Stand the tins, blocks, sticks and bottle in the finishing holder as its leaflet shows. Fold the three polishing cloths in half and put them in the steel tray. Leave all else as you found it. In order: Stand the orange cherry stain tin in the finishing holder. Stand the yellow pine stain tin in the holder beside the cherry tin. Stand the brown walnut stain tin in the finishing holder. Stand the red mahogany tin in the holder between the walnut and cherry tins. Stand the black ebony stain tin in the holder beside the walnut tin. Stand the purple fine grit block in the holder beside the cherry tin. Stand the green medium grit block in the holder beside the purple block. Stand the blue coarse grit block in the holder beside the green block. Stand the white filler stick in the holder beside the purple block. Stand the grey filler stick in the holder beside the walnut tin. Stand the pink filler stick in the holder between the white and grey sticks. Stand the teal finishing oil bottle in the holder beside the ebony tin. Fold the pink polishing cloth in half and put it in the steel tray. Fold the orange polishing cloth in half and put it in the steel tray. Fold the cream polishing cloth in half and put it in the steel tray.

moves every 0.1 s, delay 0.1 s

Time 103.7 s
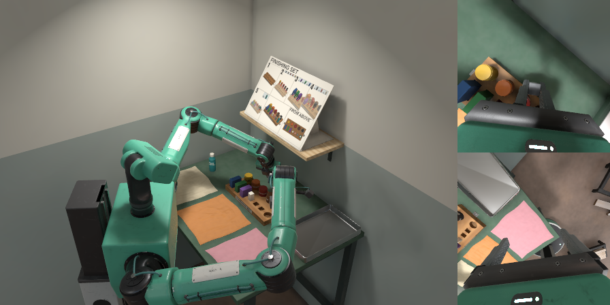C533 R544764542500600500504500400110e527723452 L546802669520590539588500453022e451725676

L488498467500514499500
L488499466500514499500
L488498467500513500500e496506502
L488498466500513500500e496505502
L488499467500514500500
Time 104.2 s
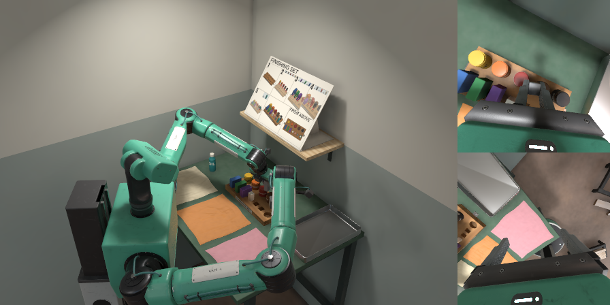C533 R544764542500600499504499400110e527723452 L541802652530590533574500433022e446728678

L487499466500514500500
L487499467499513500500
L489504471499512500500
L492510478500509500500
L495517487500505500500
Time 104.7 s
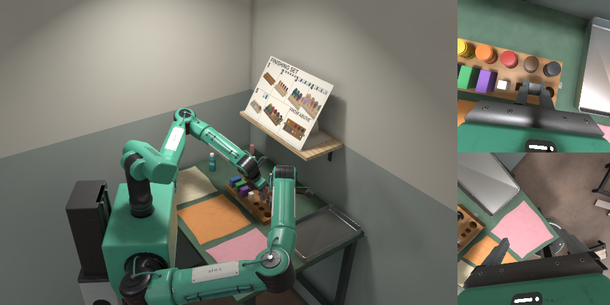C533 R544764542500600500504499400110e527723452 L535803636537590524556499417022e444729679

L497521494
L498519498
L499513499
L499506499
hold
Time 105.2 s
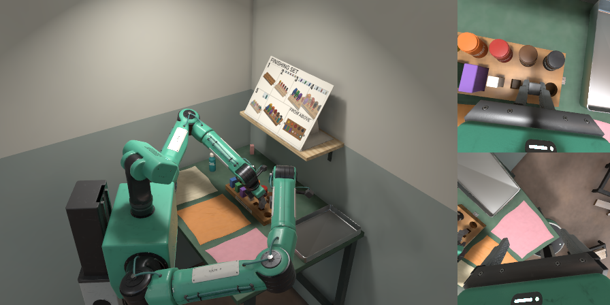C533 R544764542500600499504499400110e527723452 L534812634538590523554499416022e448729678

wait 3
L498500500
L498501500
L498501499
L499502499
L499503499
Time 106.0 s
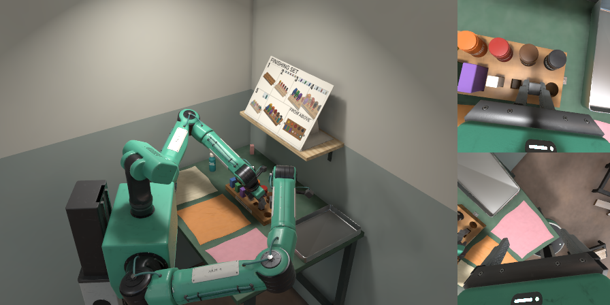C533 R544764542500600499504499400110e527723452 L534813634538590523554499416022e448729678

L499504499
L499504499
L499504499
L499504499
L499504499
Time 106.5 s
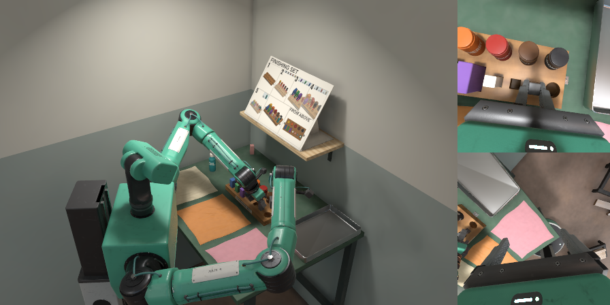C533 R544764542500600499504499400110e527723452 L534816634538590523554499416022e449730678

L499504499
L499504499
L499503499
L499502499
hold
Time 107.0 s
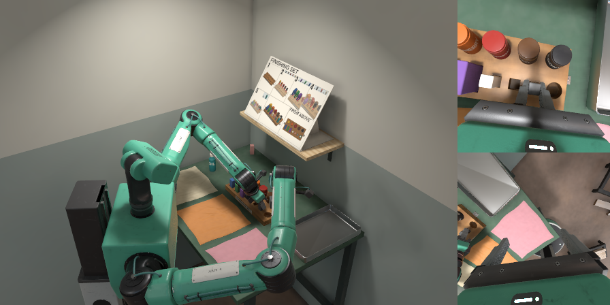C533 R544764542500600499504499400110e527723452 L534819634538590523554499416022e451730678

hold
hold
L499500500500500500510
L499500500500500500507
hold
hold
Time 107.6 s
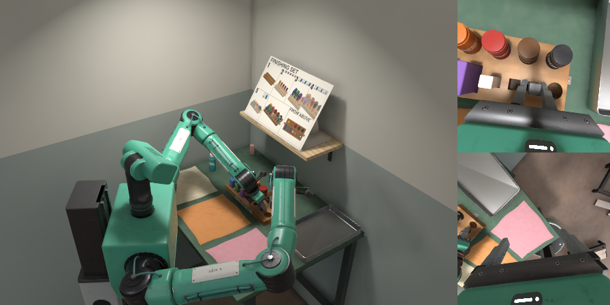C533 R544764542500600499504499400110e527723452 L534819634538590523554499416029e451730677

hold
L499499499
hold
L499499499
hold
L499495499500500500503
L499488499
L499480499500500500505
L499473499e491499502
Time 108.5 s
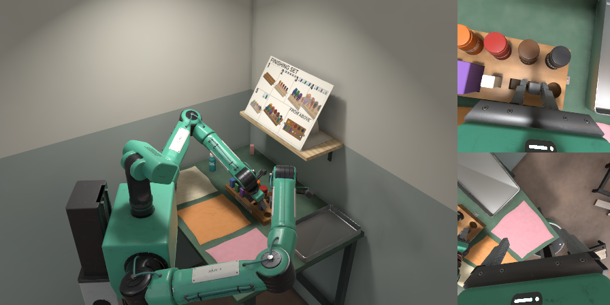C533 R544764542500600499504499400110e527723452 L534816634538590523554499416035e450730678

L499473499
L499480499
L499489500
L500495500
hold
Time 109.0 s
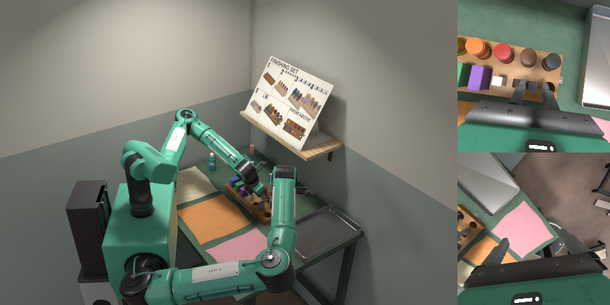C533 R544764542500600500504499400110e527723452 L534807634538590523554499416035e445729679

hold
hold
B504502500
B514509500
B525516500
B529519500
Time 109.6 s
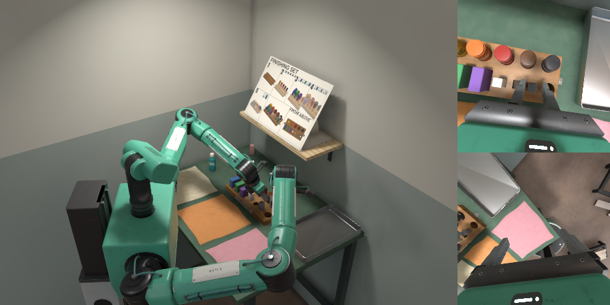C533 R545763543501600500504500400110e529723454 L536806635538590523554499416035e448729680

B523514500
B512507500
hold
hold
hold
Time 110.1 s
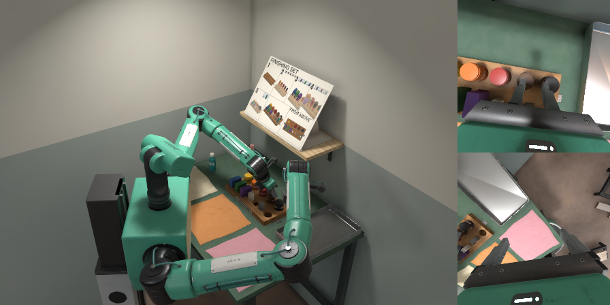C533 R555764549500600500504500400110e538723459 L545806642538590523554499416035e456729686

hold
hold
L499499499
hold
hold
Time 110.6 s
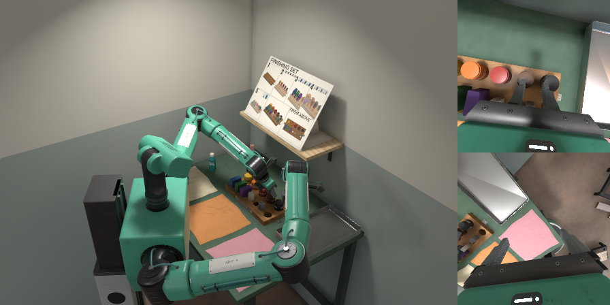C533 R555764550500600499504499400110e538723460 L546807642537590523554499416035e457729686

hold
L499499501
L495499509
L490498519500501500503
L485498531500502501500
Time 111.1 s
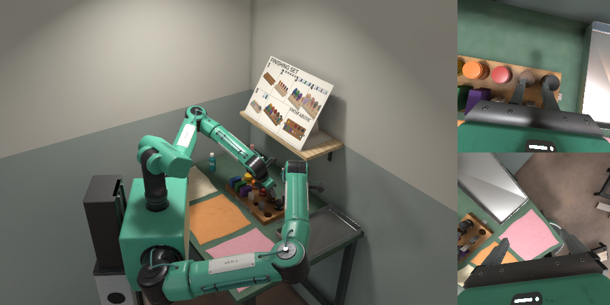C533 R555764550500600500504500400110e538723460 L545807643537590523554499416035e455731687

L482498539500502501500
L480499542500502501500
L480500542500502501500e457572498
L480500542500502502500e465561492
L479499542501502502503e470549489
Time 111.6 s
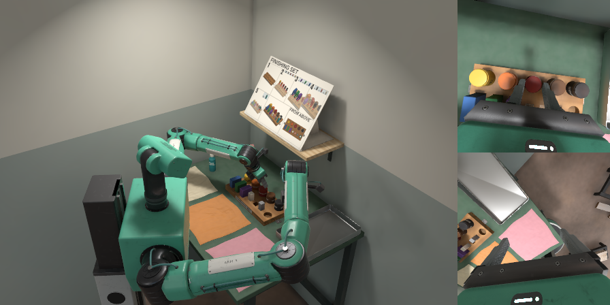C533 R555764550500600499504499400110e538723460 L536807663537591520550499413038e431763690

L480498542501502501500e476539488
L480499543500502501500e478528489
L481499542500502501500
L481498542500502502500
L483498542501502502500
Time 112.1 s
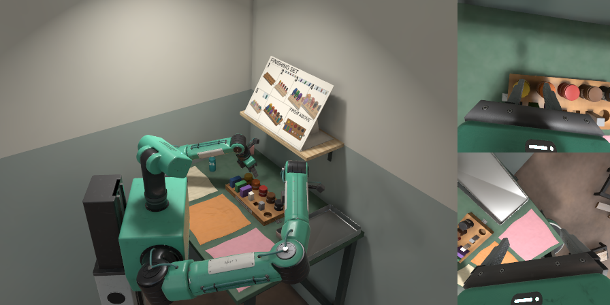C533 R555764550500600500504500400110e538723460 L525807688535592517546499411041e416785683

L485498543501502501500
L488499543500503501500
L491499543500503501500e500495502
L496499543500504501500
L499499543500505501500
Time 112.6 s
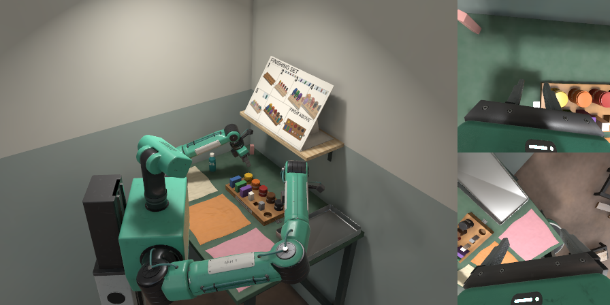C533 R555764550500600500504500400110e538723460 L519807709534593515541499409041e414787682

L502499544501505501500
L505499544501505501500
L506499544500506501500
L508499544500506500500
L508500544500506500500e523466511
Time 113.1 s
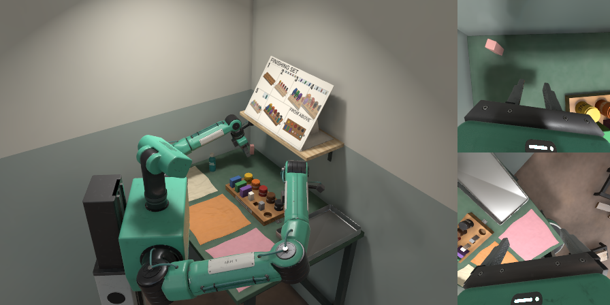C533 R555764550500600500504500400110e538723460 L521808735534594510531499405041e423776687

L508500543501506501500e526457511
L508499540501505501500e529450509
L507498535500504500500
L503498527500503500500
L501496519501502500500
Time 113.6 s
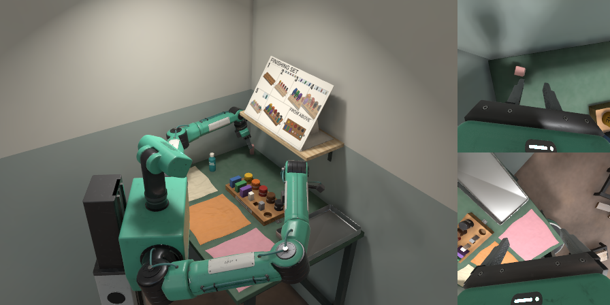C533 R555764550500600499504499400110e538723460 L525809756534594506521498402041e438751691

L500497509
hold
hold
hold
hold
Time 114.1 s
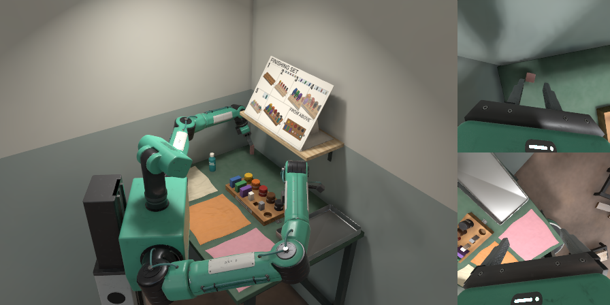C533 R555764550500600499504499400110e538723460 L525809761534594506520499402041e442745691

hold
L498498497
L498498496
hold
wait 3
L498500499
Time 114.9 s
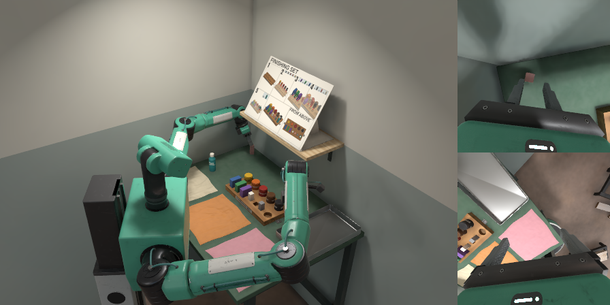C533 R555764550500600499504499400110e538723460 L525809760534594506520499402041e441746691

L498502501501500500500
L498503501501501500500
L498503501
L498503501
L499503501
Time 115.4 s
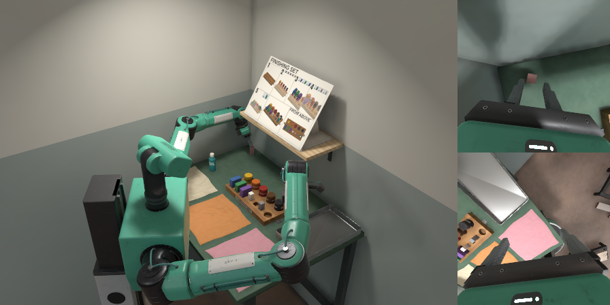C533 R555764550500600499504499400110e538723460 L525811762534594506519500402041e443745690

L499503500501501500500
L499503499
L499503499
L500503499
L500504498
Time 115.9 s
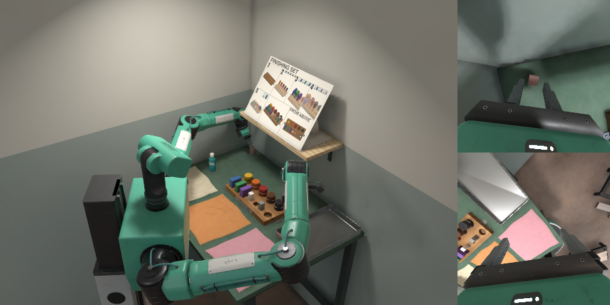C533 R555764550500600499504499400110e538723460 L526814763534594507518501402041e446744690

L501503498
L501503498
L500503498
L499504498
L500503499
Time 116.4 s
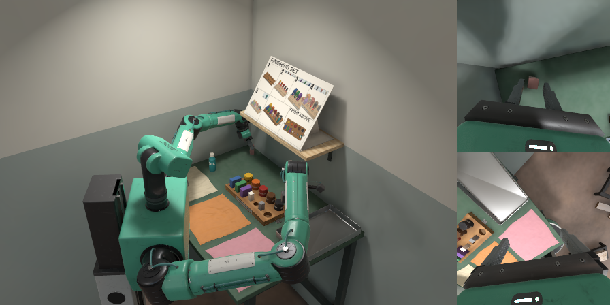C533 R555764550500600499504499400110e538723460 L527816763534594507518501402041e448743690

L500503499
L500503498
L500504498
L500504498
L501502498
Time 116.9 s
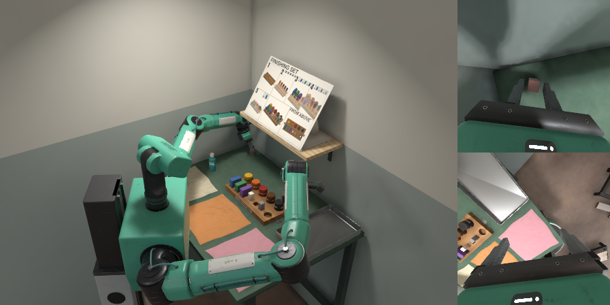C533 R555764550500600499504499400110e538723460 L528820763534594507518501402041e452744689

L500501498
L499500498
hold
hold
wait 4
L498498499500500500496
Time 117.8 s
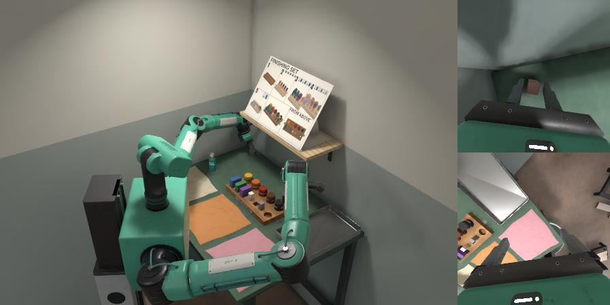C533 R555764550500600499504499400110e538723460 L529821763534594507518501402041e453744689

hold
hold
L499497498500500500496
hold
L498498497500500500496
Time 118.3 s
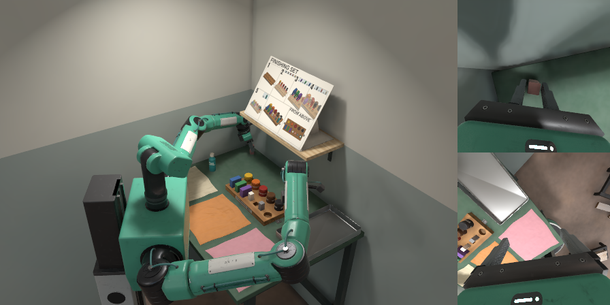C533 R555764550500600499504499400110e538723460 L529821763533594507518500402033e453744689

L498498498
L498498498500500499496
hold
L498497498500500500496
hold
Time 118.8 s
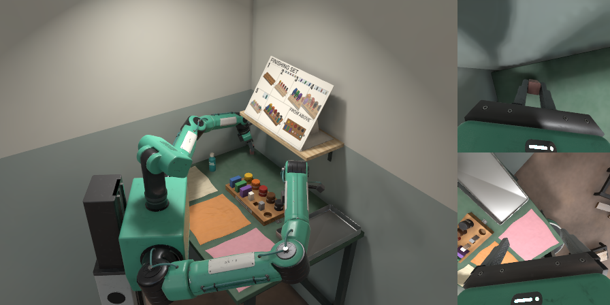C533 R555764550500600499504499400110e538723460 L528821763534594506518500402022e453744689

L499498498500500500496
hold
hold
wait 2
L497488494
L494479490
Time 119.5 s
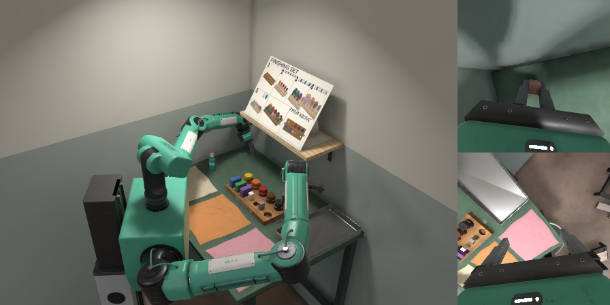C533 R555764550500600499504499400110e538723460 L528821763534594506518500402022e452743689

L492477484500499500500
L492481479500498500500e464523505
L493484475500497500500e465540504
L491486469500496500500e467552499
L489487461500495500500e470552495
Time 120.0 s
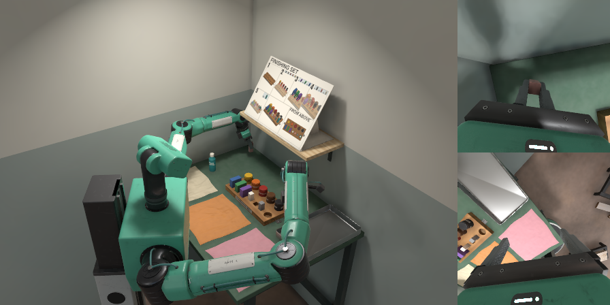C533 R555764550500600499504499400110e538723460 L526811754534594507522500402022e433760691

L488488457501494500500e472544492
L488489456501494500500
L488489455500494501500
L489490456499495501500
L490491456499495500500
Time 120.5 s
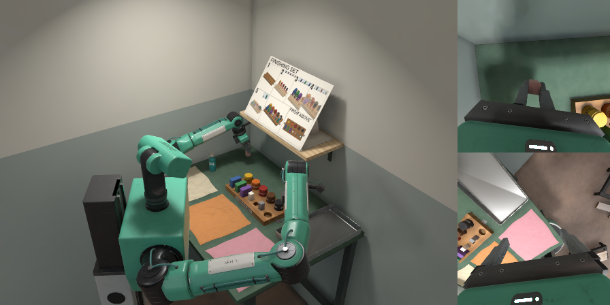C533 R555764550500600500504500400110e538723460 L521806734533594512532501405022e422777687

L490492455499494500500e486511494
L492492454499494501500e487502497
L495493454500495501500e490500498
L498495454500496501500e496500499
L501497454e499499500
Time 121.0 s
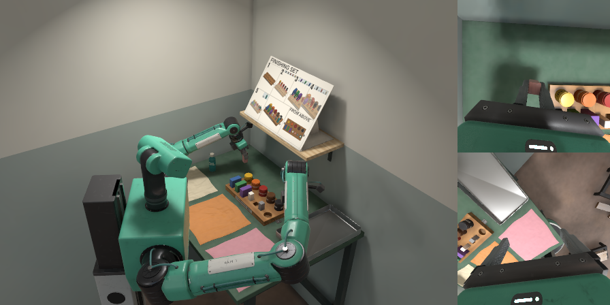C533 R555764550500600499504499400110e538723460 L517801711531594516542501409022e415783684

L504498454499498500500e503497502
L506499454499498500500e506495503
L507499454499498500500e509490505
L508499454499498500500
L507499455
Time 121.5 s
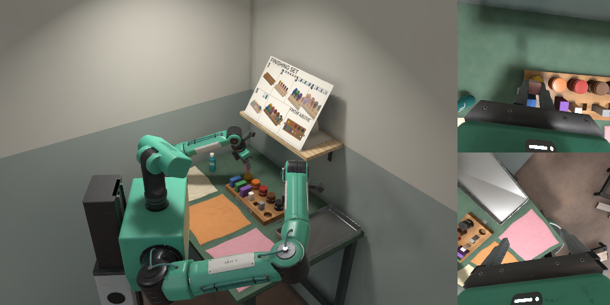C533 R555764550500600499504499400110e538723460 L520801687530594517547501412022e416781684

L508498454500498500500
L507499455500498500500
L508499455499498500500
L508499454499498500500
L508499455499498500500
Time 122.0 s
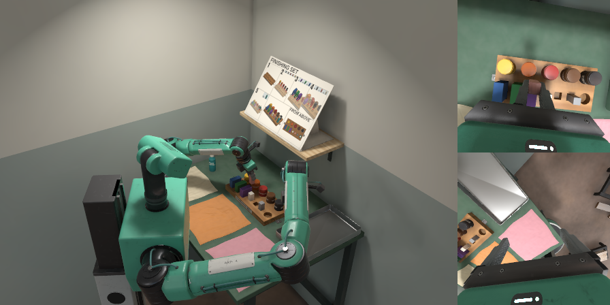C533 R555764550500600499504499400110e538723460 L524801664529594518550501414022e425770689

L507499456499498500500
L507502459499498500500
L504513471
L501524486
L499524496
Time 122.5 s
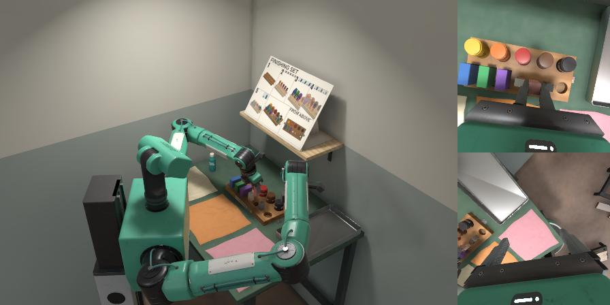C533 R555764549500600500504500400110e538723460 L528803643528594519554501416022e441747691

L499518499
L500509499
hold
hold
hold
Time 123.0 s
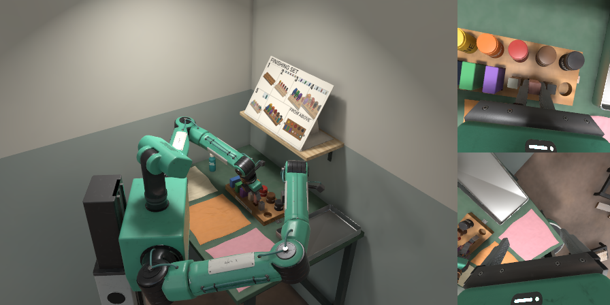C533 R555764550500600499504499400110e538723460 L528812642528594519554501416022e442745691

hold
hold
L499499500
hold
L500499500
L500499500
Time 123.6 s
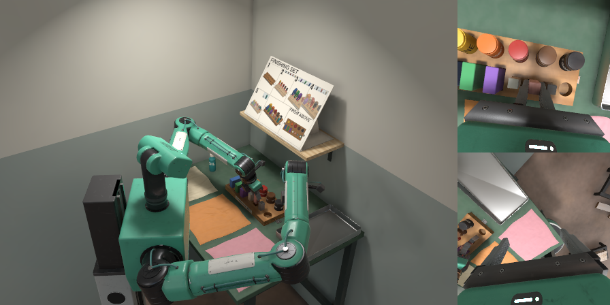C533 R555764550500600499504499400110e538723460 L529812642528594519554501416022e442746691

hold
hold
L498500499
L497502499
L496503499
L496503499
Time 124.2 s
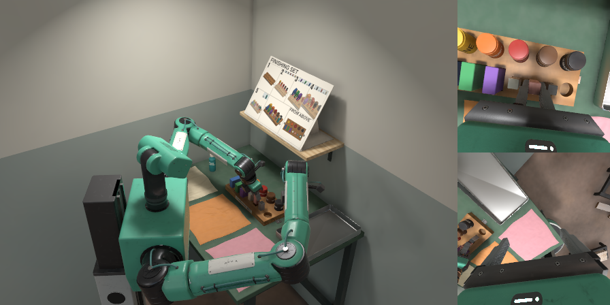C533 R555764550500600499504499400110e538723460 L528813642528594519554501416022e442746691

L497502499
L499503499
L499504499
L499504499
L499503499
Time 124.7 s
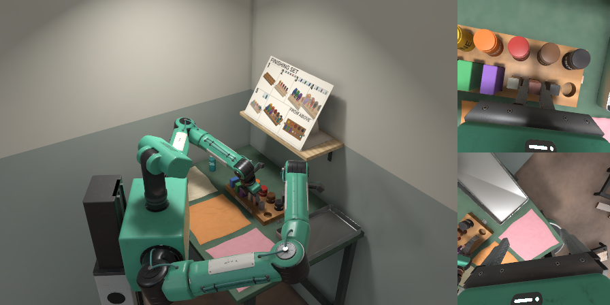C533 R555764550500600499504499400110e538723460 L528815642528594519554501416022e442747691

L499504499
L499504499
L499504499
L499504499
L499504500
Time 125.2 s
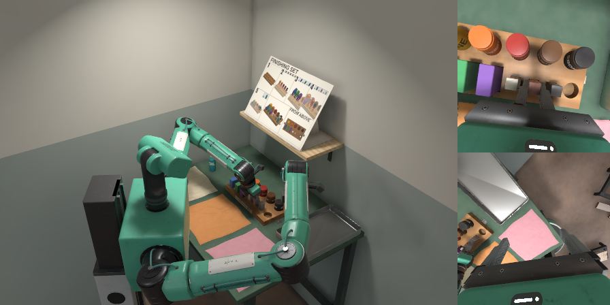C533 R555764550500600499504499400110e538723460 L528818642528594519554501416022e443746691

L499503500
L499502499
hold
L499499499500500500500
hold
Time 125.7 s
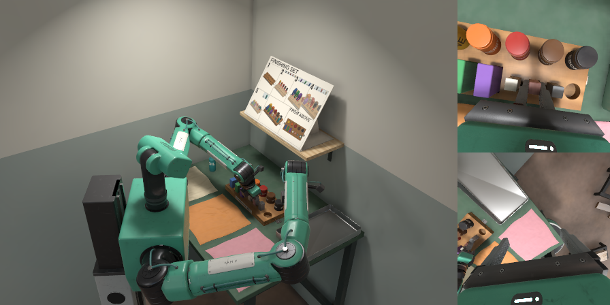C533 R555764550500600500504500400110e538723460 L528819642529594519554501416022e443746691

hold
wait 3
L499499499500500500510
L499499499500500500506
hold
hold
